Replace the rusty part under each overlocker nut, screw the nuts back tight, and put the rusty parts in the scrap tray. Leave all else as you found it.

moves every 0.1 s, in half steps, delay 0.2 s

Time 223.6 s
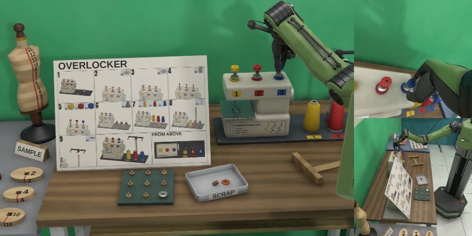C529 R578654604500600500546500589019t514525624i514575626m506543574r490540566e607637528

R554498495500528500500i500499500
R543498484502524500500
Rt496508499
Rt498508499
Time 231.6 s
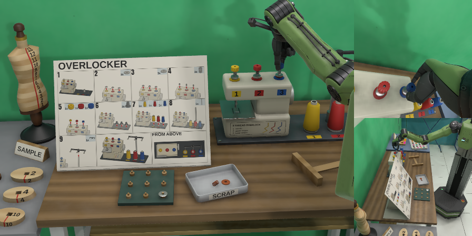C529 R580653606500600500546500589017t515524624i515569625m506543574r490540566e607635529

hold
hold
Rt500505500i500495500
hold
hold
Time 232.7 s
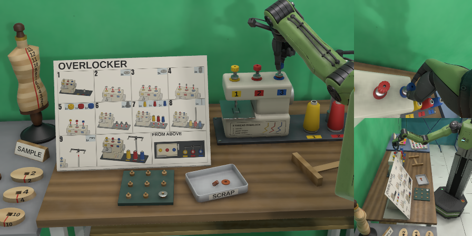C529 R580653607500600500546500589011t515528624i515564625m506543574r490540566e608636529

R500494500m500500497r500500497
R500492500i501489497m500500497
R500490500m500500497r500500497
hold
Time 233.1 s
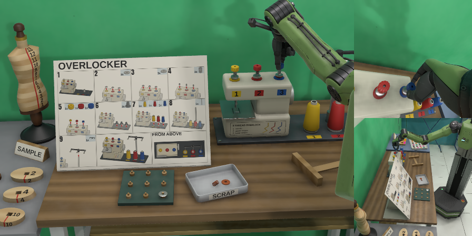C529 R580653606500600500546500589010t516529624i516564626m506544570r490540562e608636529

Rt500511497i501490497m500500497r500501497
hold
Rm500500497r500501498
hold
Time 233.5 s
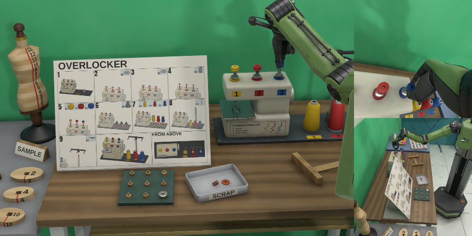C529 R580652607500600500546500589010t515529624i515564625m506544567r490541559e607635529

hold
Rm500501498r500501499
R498494498
R498486500
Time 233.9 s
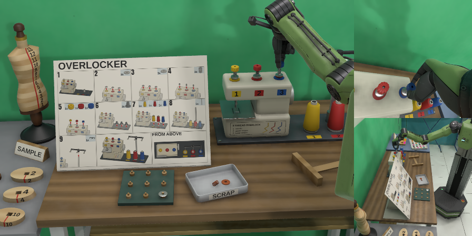C529 R580652607500600500546500589010t515529624i515564625m507544564r490541557e607635529

R490478501500494500500
R476476507500484500500
R455480511500474500500
R439488517500468500500
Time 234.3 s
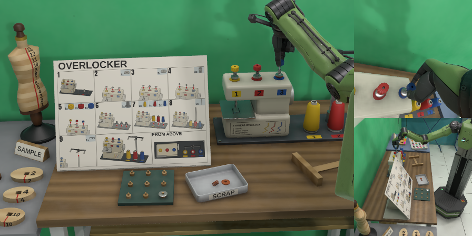C529 R580650607500600500545500589010t515529624i515564625m507545563r490542556e607634529

R427496520502464500500
R419504521502462500500
R423514520500464500500
R431522518500470500500
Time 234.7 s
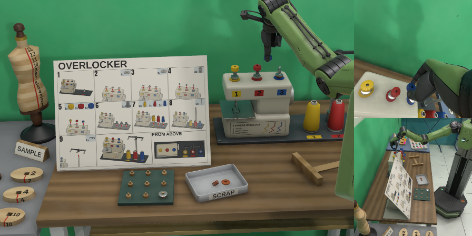C529 R568647610500600500525500597010t515529624i515564625m507545563r490542556e599631530

R449534513502480500500
R471544508
R490548503
R498544500
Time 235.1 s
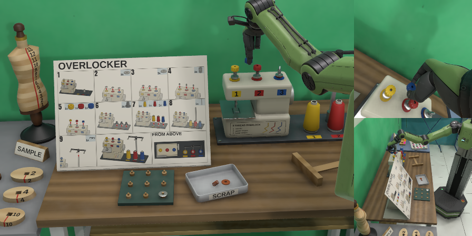C529 R555651613500600500504500600010t515529624i515564625m507545563r490542556e590628529

R500532500500502500500
R500522500
R500510500
hold
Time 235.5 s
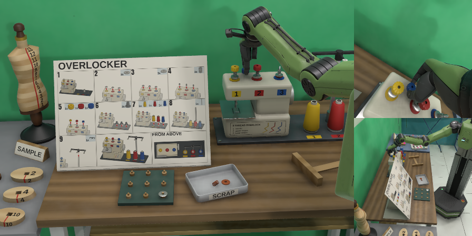C529 R554660614500600500503500600010t515529624i515564625m507545563r490542556e590632528

R500500500
hold
hold
Rt501506499i501494498
Rt500501500i500499500
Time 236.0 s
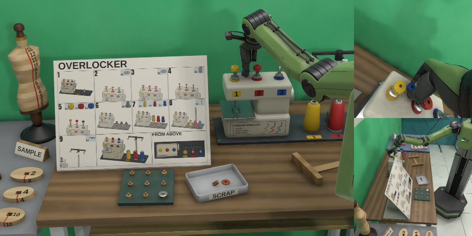C529 R554662614500600500504500600010t515529624i515564625m507545563r490542556e590632528

Rt500499500i500501500
Rt500497500i500503500
Rt500496500i500504500
Rt500495500i500506500m500500502r500499502
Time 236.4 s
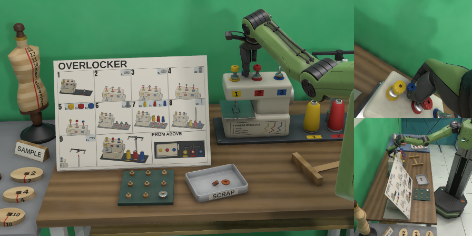C529 R554662614500600500504500600012t515527624i515565626m507545563r490542556e590632528

R498488500t500497500i500504500m500499506r500499505
R500474498m500498507r500498506
R504452498m500499507r500498506
R512442497500502500500m500500506r500499505
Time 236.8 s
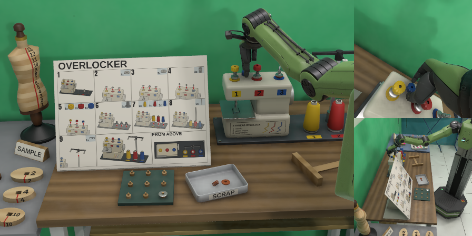C529 R553660614500600500504500600019t515523624i515571625m507544566r490541559e590632528

R524442493500508500500m500500502r500500504
R539456488500514500500m500500502
R555474485500524500500m500500502
R569490482498532500500
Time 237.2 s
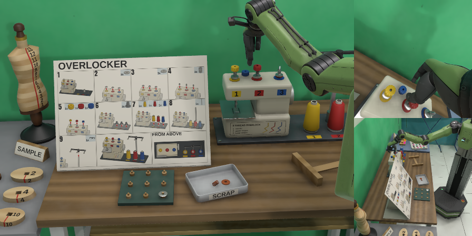C529 R557650613500600500507500600019t515523624i515571625m507543572r490540565e591629529

R577506478498536500500
R575518478500538500500
R567530482500536500500
R553536485500532500500
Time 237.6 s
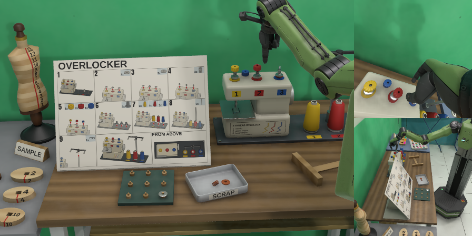C529 R571648609500600500529500596019t515523624i515571625m507543574r490540566e600632530

R533536490498520500500
R514532495498510500500
R504524498
R500516498
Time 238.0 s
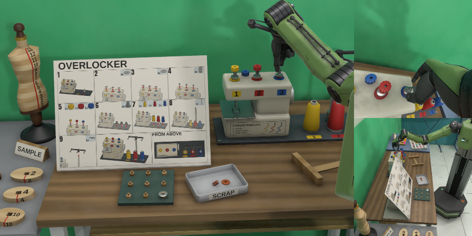C529 R580655607500600500547500588019t515523624i515571625m507543574r490540566e607636528

R500508500500500500500
hold
hold
hold
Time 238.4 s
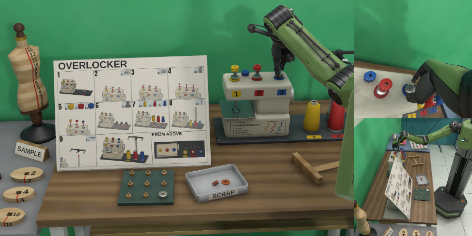C529 R580658607500600500548500588019t515523624i515571625m507543574r490540566e608637528

Rt501504500i500495500
hold
Rt500504500i500495500
Rt500503500i500495500
Rt500503500i500495500
Rt500503500i500495500
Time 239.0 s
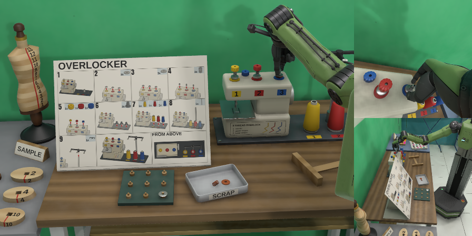C529 R580658607500600500548500588013t515526624i515566626m507543574r490540566e608637528

Rt500503500i501494500
R500500498t500504500i501494500
Ri501494500
Rt500504500i501494500
